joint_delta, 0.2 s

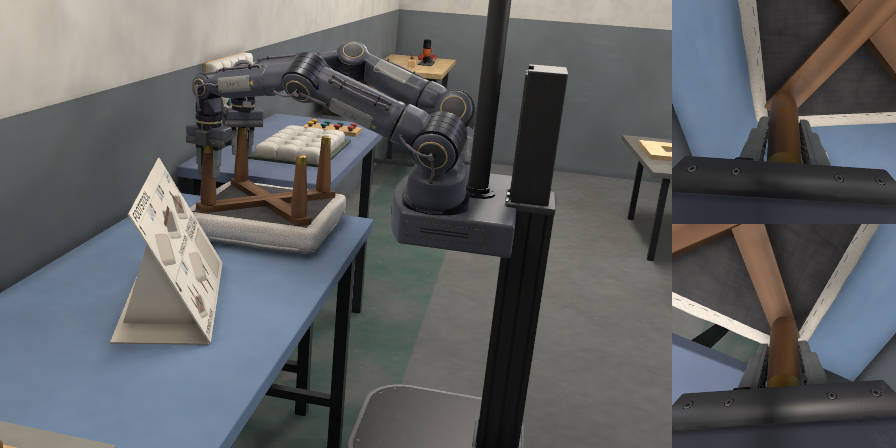R joints 5 69 35 43 -53 82 -100, 666 -154 183, 0 0 -100, 85 53 0, 34. L joints -6 71 16 38 -36 79 104, 665 95 182, 0 1 -100, -99 13 0, 34. Torso joints 579. Base. Camera -107 1960 734, 21 -92 -32, -97 -24 6

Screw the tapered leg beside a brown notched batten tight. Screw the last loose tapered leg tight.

R495495483504517491777485 L510502533502469505234484 B500500500
